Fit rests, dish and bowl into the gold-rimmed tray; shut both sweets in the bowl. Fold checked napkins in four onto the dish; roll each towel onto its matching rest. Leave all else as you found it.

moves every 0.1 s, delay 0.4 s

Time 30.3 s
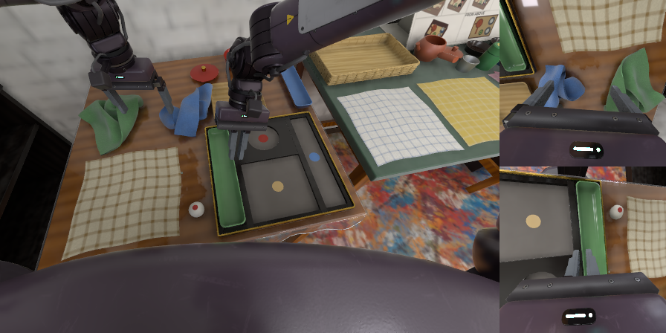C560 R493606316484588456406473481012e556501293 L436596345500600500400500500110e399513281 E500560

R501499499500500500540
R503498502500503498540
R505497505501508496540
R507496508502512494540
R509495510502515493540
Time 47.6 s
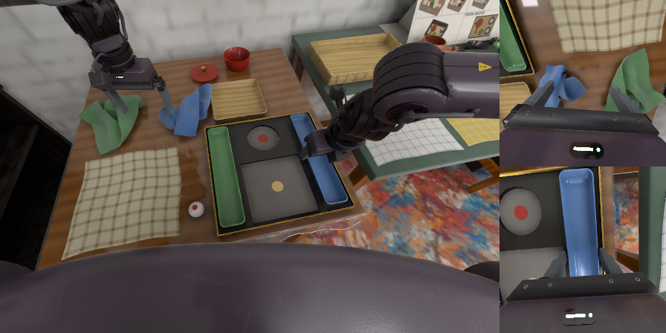C560 R546614323494595530598500521064e616527278 L435596345500600500400500500110e399513282 E500560

R501487496
R500496498
hold
hold
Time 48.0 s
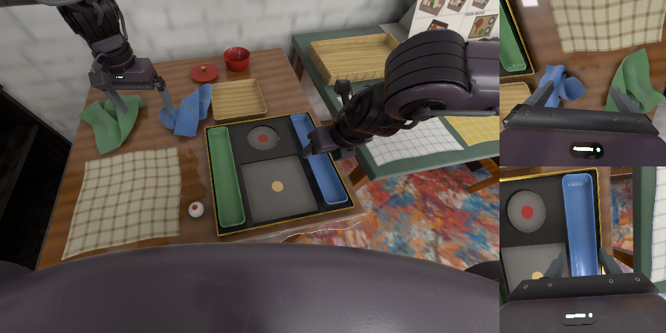C560 R546608321493595530598500521064e618526275 L435596345500600500400500500110e399513282 E500560

R496498508499500502494
R491496518497499504500
R488495527495499505500
R485494533494499506494e484494518
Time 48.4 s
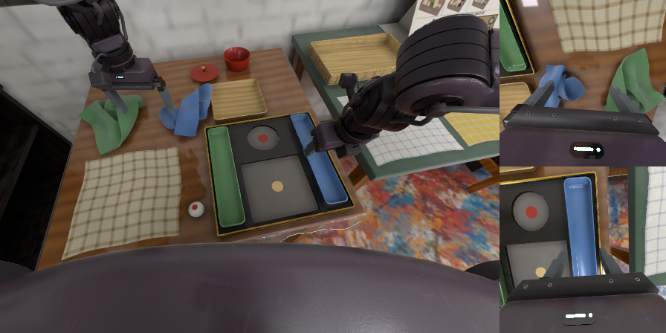C560 R546605320493595530598500521064e618525274 L435596345500600500400500500110e399513282 E500560

R483492536493499507500
R483492537493498507494
R483493537494498507500
R483493536494499507494
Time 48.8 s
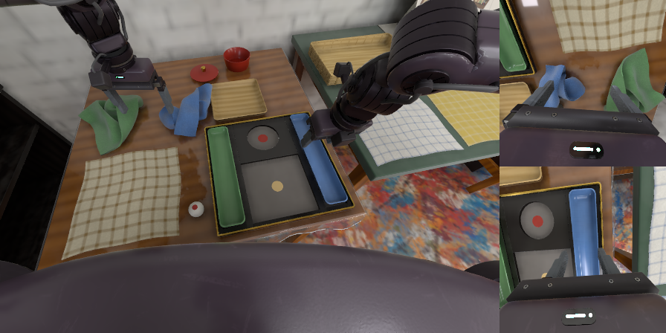C560 R543603328489596526598506521058e616525277 L435596345500600500400500500110e399513282 E500560

R483492536494499507500
R483493536494499507494
R483497536494499507500
R482501536494499507494
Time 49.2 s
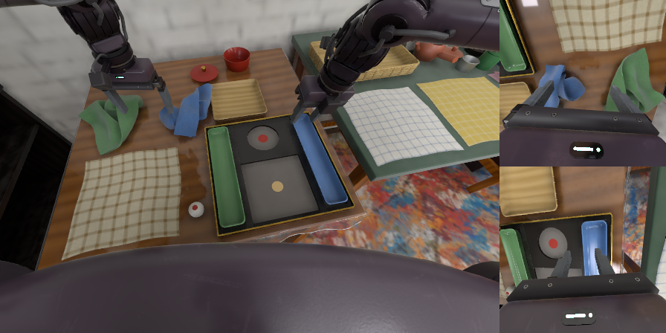C560 R535600346477596513595520522040e605523289 L435597345500600500400500500110e399513281 E500560

R481507535494499506500
R480511533495499506494
R481515531495499506500
R482517529495500505494
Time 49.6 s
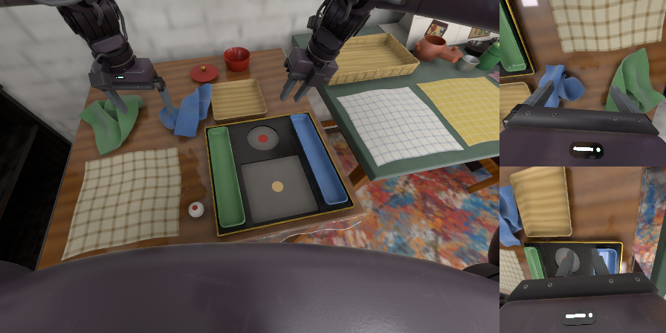C560 R528598360468595504593530521034e595524296 L436596345500600500400500500110e399513281 E500560

R485514523497500504500
R490508516499500503500e463517506
R496503507e480511503
Re492506501
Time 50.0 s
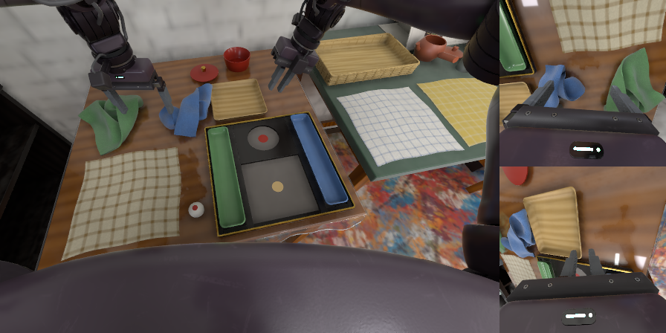C560 R519603375459591494589541520022e575529306 L436596345500600500400500500110e399513281 E500560

R502500499
R502500499500500500500
hold
hold
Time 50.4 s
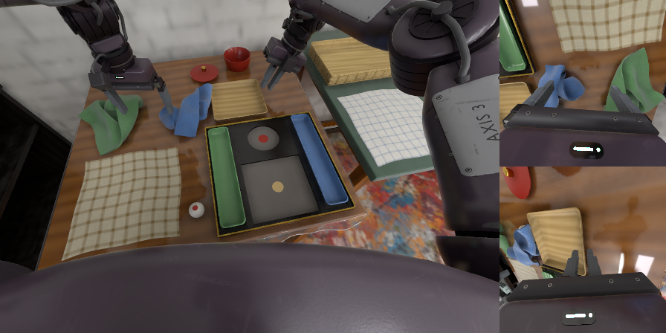C560 R514608383456589490587546518016e559536310 L436597345500600500400500500110e399513281 E500560

hold
hold
R501499497
R502499496
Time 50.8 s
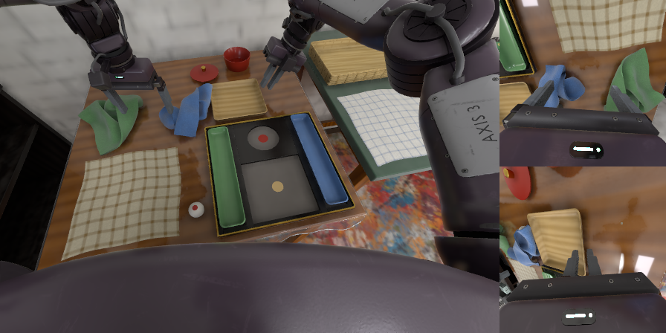C560 R514608383456589491587545518016e558536310 L436596345500600500400500500110e399513281 E500560

hold
hold
hold
R500501497
R499503497
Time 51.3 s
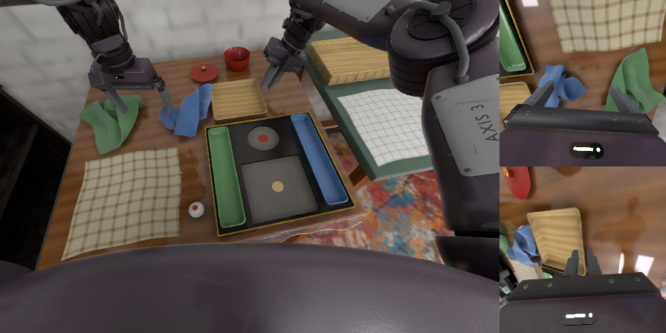C560 R515608383456589491587545518016e559536310 L436596345500600500400500500110e399513281 E500560

R499504497
R498504497
R498505497
R498505497
R498504497
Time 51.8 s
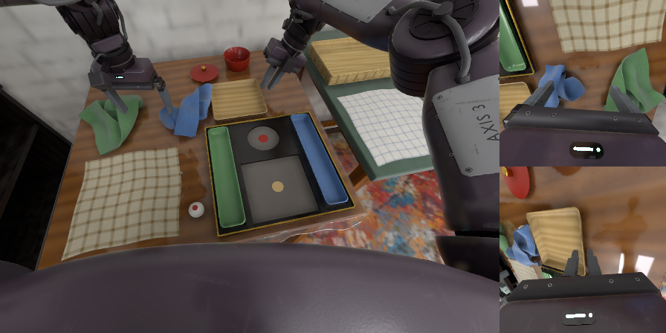C560 R514608383456589491587545518016e559536310 L436596345500600500400500500110e399513281 E500560

R498504497
R498504497
R499504498
R499504498
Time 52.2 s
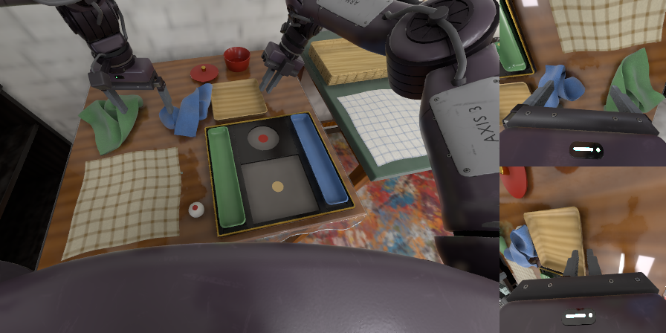C560 R513611382456589491587545518016e559537310 L436596345500600500400500500110e399513281 E500560

R498505497
R498505497
R498504497
R498504497
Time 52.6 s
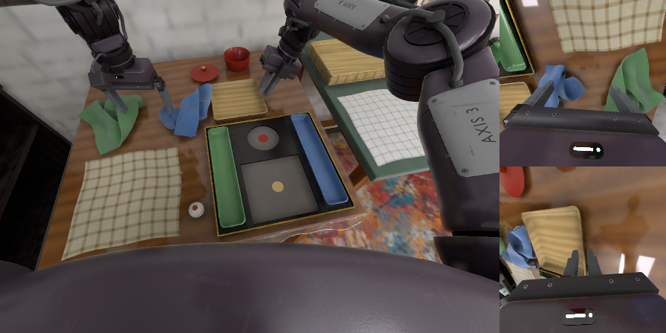C560 R512613382456589491587545518016e559539310 L436596345500600500400500500110e399513281 E500560

R498504497
R499504497
R499502498
R500501498
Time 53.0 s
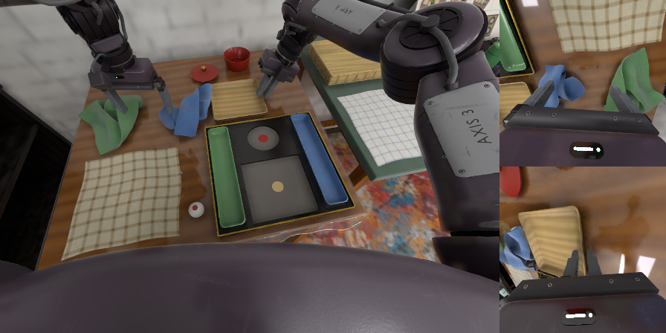C560 R511615382456589491587545518016e559540311 L436596345500600500400500500110e399513281 E500560

hold
hold
R501500497500500500484
hold
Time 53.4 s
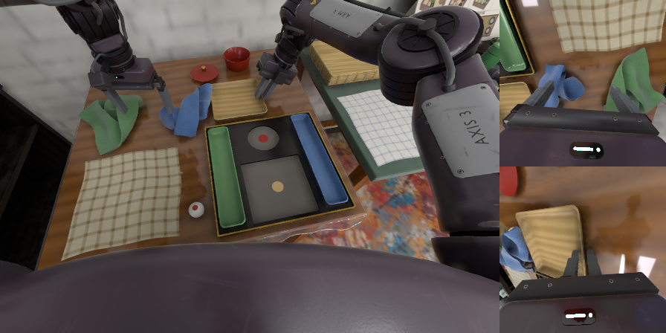C560 R510617381456589491587545518016e559541311 L436596345500600500400500500110e399513281 E500560

hold
hold
hold
R501499498
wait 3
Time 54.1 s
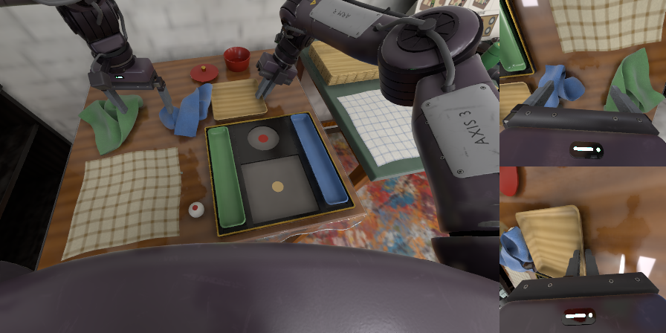C560 R510617381456589491587545518004e559541311 L436596345500600500400500500110e399513281 E500560

hold
hold
hold
R501491498
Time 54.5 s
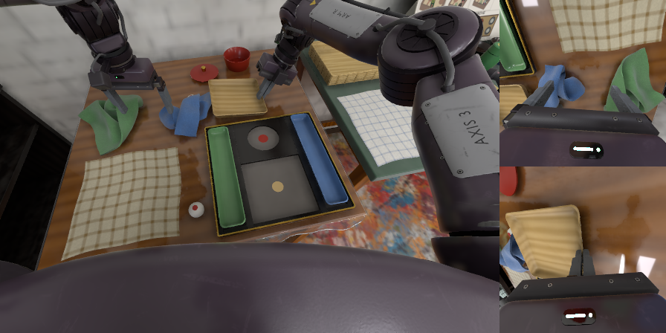C560 R510617381456589491587545518002e559541311 L436596345500600500400500500110e399513281 E500560

R501483498
R501475497500499500500
R501470495500498500500
R501473489500494500500
R503480482500489500500
R503488479500486500500
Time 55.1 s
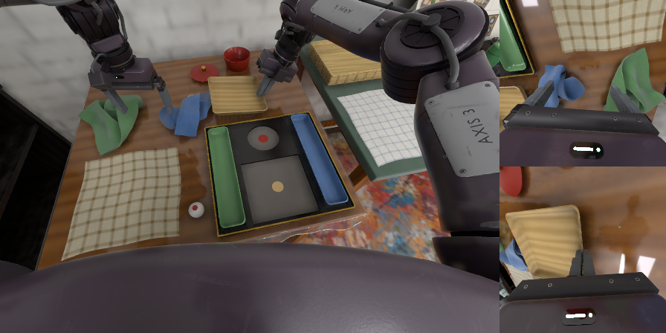C560 R510614381456589491587545518002e559539310 L436596345500600500400500500110e399513281 E500560

R503494478500485500500
R502498478499485500500
R503499478499485500500
R502500477500485500500
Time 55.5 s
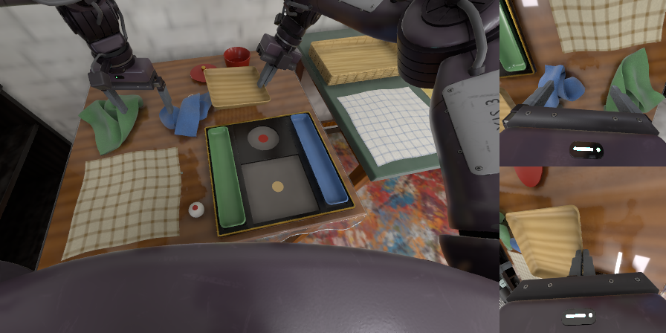C560 R510603378457590487585545527002e560531309 L436596345500600500400500500110e399513281 E500560

R503499478500485501500
R503499478500485501500
R502499479500485500500
R502500478500485500500
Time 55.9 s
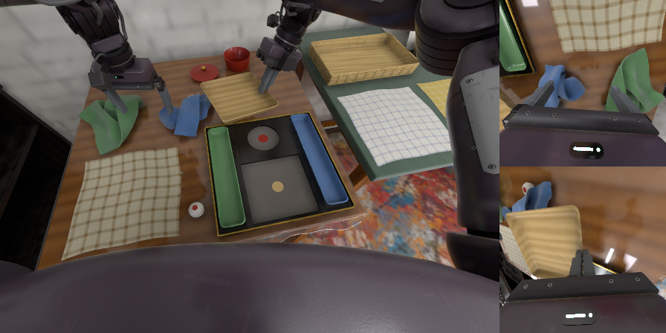C560 R511602369462590477577544546002e561526307 L436596345500600500400500500110e399513281 E500560

R502499478499486500500
R503499478499486500500
R503499478500485500500
R503499478500485500500
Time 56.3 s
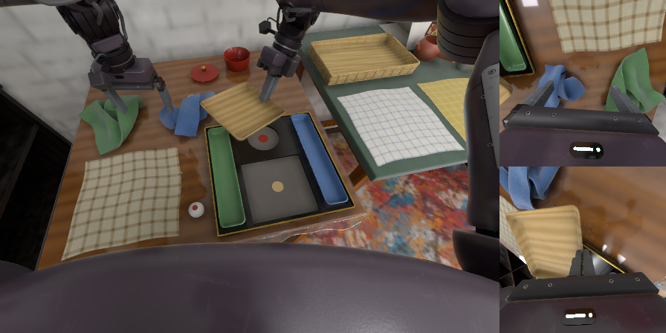C560 R512602360468590469564544562002e562521305 L436596345500600500400500500110e399513281 E500560

R502499478500485500500
R502499479500485501500
R503499479499485501500
R503499479499485500500
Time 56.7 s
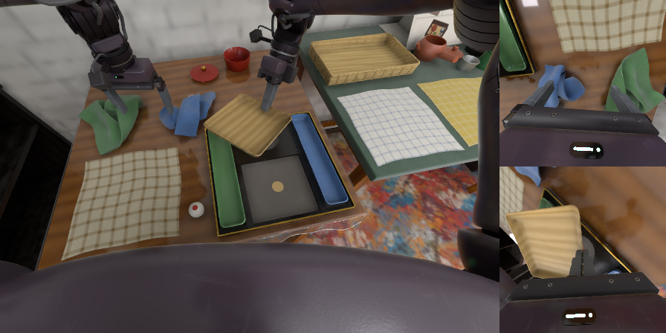C560 R512602350476590463549544575002e562516303 L436596345500600500400500500110e399513281 E500560

R502499479500485500500
R502500478500485500500
R503500478500486500500
R503499478500486500500
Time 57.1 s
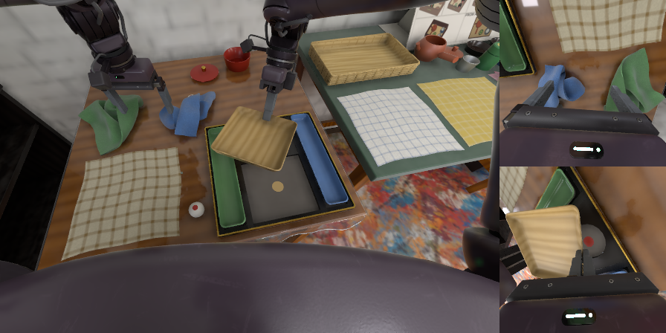C560 R513602342485589458530545584002e560512301 L436596345500600500400500500110e399513281 E500560

R502499479500485500500
R502499479499485500500
R502501479499485500500
R502508482499487500500
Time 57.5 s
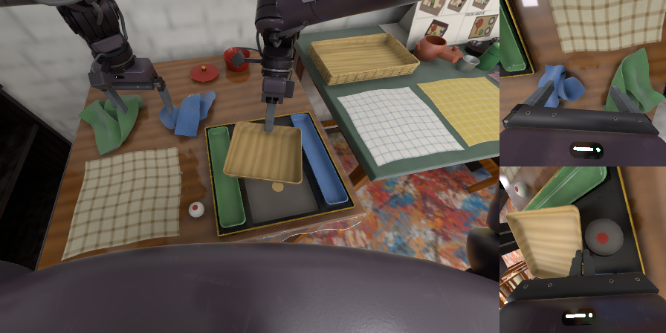C560 R514602333495590456510544589002e558507298 L436596345500600500400500500110e399513281 E500560

R502516486499491500500
R502518492499495500500
R501514497
R501507499e501509507
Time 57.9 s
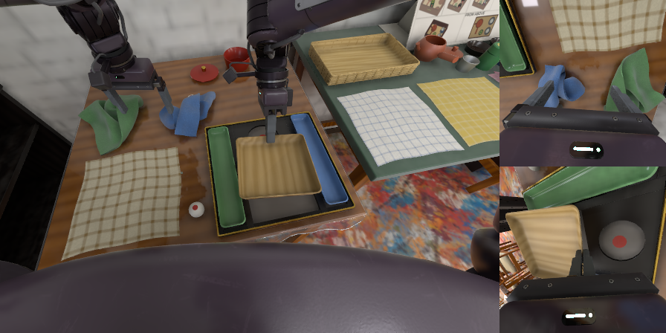C560 R515602324505589456490545589002e556502294 L436596345500600500400500500110e399513281 E500560

R501502499
hold
hold
hold
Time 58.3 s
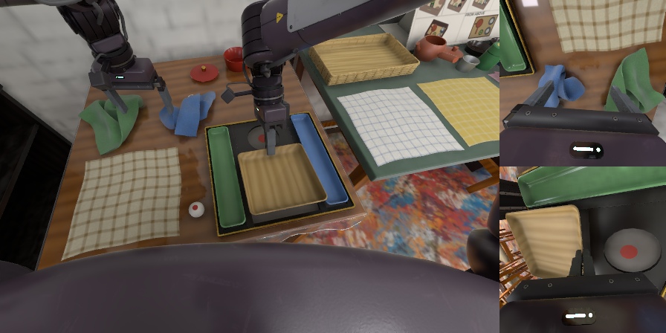C560 R515609320510589455481546587002e554504296 L436596345500600500400500500110e399513281 E500560

hold
R500499500
hold
hold
hold
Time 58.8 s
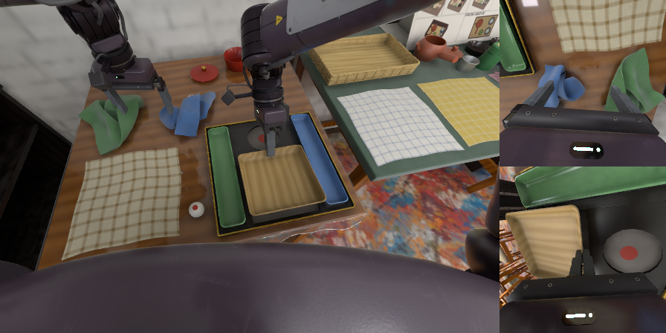C560 R515610320510589455482546587002e555506297 L436596345500600500400500500110e399513281 E500560

R501501499502500501500
R501503499504500501500
R501505499506500501500
R501505499507500502500e513502502
R501504499506500502500e513504503
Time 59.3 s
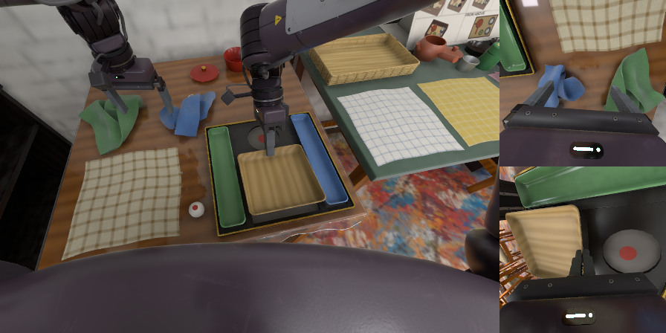C560 R515610320510589455482546587002e554506297 L436596345500600500400500500110e399513281 E500560

R501503499504500501500e509505503
hold
R501500499501500500500
hold
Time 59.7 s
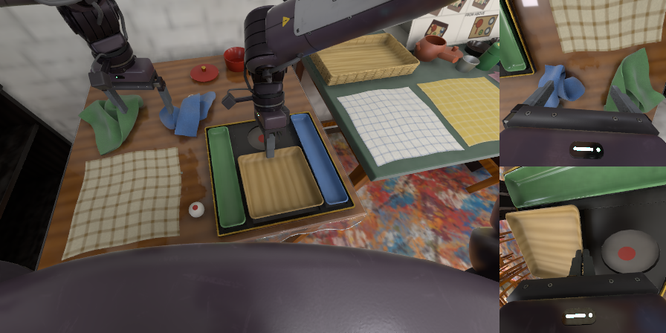C560 R515612320507593464480537591002e561506297 L436597345500600500400500500110e399513281 E500560

hold
hold
hold
R502500499
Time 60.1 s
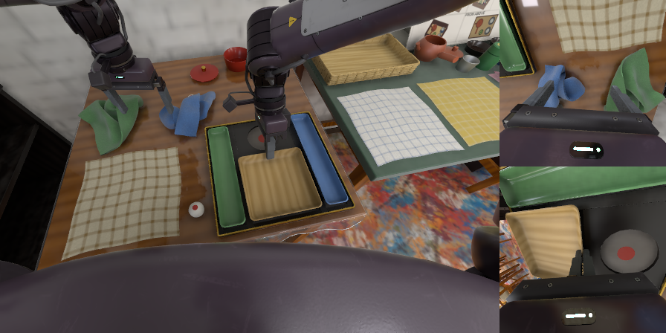C560 R515613320507594467480534592002e562506297 L436596345500600500400500500110e399513281 E500560

R503501499499500500500
R504502499
R503503500
R501504499
R500504499
R500503499e501507505
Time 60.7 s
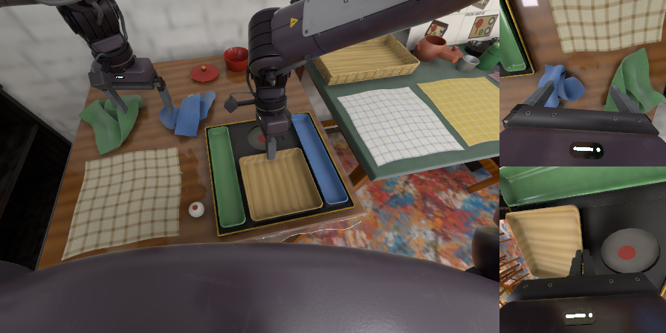C560 R516613320507594467480534592002e562507297 L436596345500600500400500500110e399513281 E500560

R501503499e503509506
R501505499e502509505
R501499499e498500500
hold
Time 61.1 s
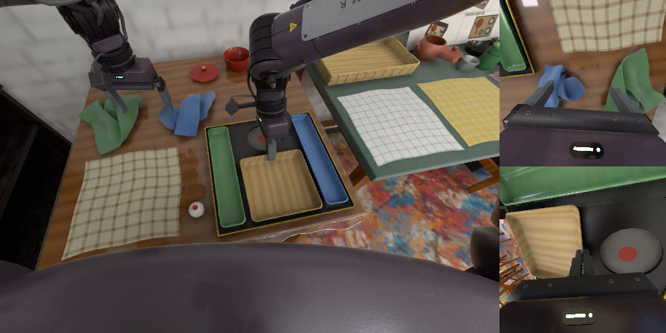C560 R516615320507594466480534592002e562508298 L436596345500600500400500500110e399513281 E500560

hold
hold
hold
hold
